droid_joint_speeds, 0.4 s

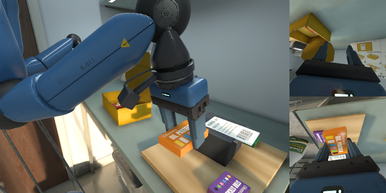R joints 37 -1 125 10 -109 -40, 400 -407 127, 30 -1 -95, -13 99 -6, 57. L joints 27 -15 134 37 -96 -51, 413 236 155, 54 -39 -74, 59 81 0, 60. Torso joints 802. Base. Camera 198 -580 298, 49 80 -34, 86 -52 1

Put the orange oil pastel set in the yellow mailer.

[-0.72, -0.21, 0.21, -0.24, 0.05, 0.71, 0.52, -0.01, 0.00, 0.01, -0.01, 0.00, 0.01, 0.37, 0.000, 0.000, 0.000, 0.000]
